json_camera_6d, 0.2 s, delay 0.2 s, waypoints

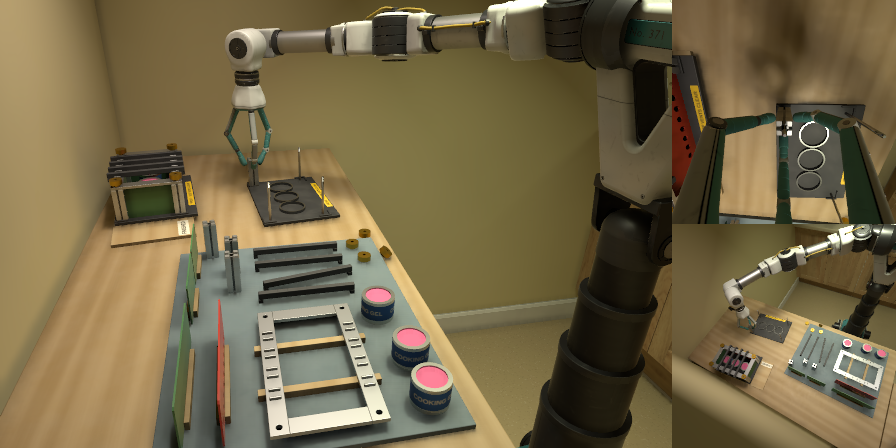R -220 -162 1333, -1 90 44, 98 10 -18, 29, tips 0 -21 199, 19 11 199, -17 9 199. Base. Camera 521, 1 -90 -44
{"arm": {"position": [-0.220, -0.162, 1.333], "rotation": [0.204, -0.432, 0.879, 0.979, 0.103, -0.176], "gripper": 0.029, "thumb": [0.000, -0.021, 0.199], "index": [0.019, 0.011, 0.199], "middle": [-0.017, 0.009, 0.199]}, "base": [0.000, 0.000, 0.000]}

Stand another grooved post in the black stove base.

{"arm": {"position": [-0.220, -0.162, 1.333], "rotation": [0.204, -0.432, 0.879, 0.979, 0.103, -0.176], "gripper": 0.041, "thumb": [0.000, -0.026, 0.199], "index": [0.024, 0.013, 0.199], "middle": [-0.024, 0.014, 0.199]}, "base": [0.000, 0.001, 0.000]}
